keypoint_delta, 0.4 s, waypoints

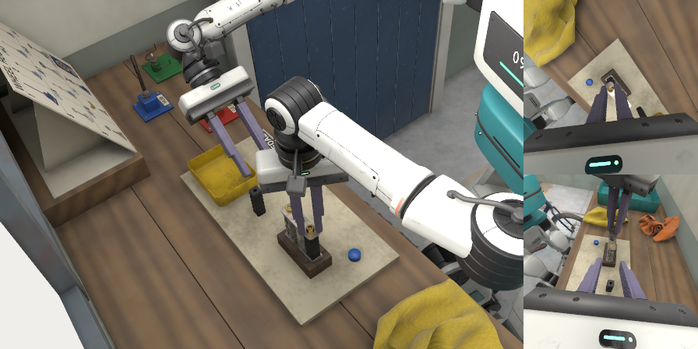R -109 722 690, 43 62 -66, -83 0 -55, 40. L -24 745 562, 0 100 0, -100 0 -7, 17. Camera 876, -10 73 67, 99 14 0

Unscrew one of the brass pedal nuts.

R500500500 L500495500504500519496500481
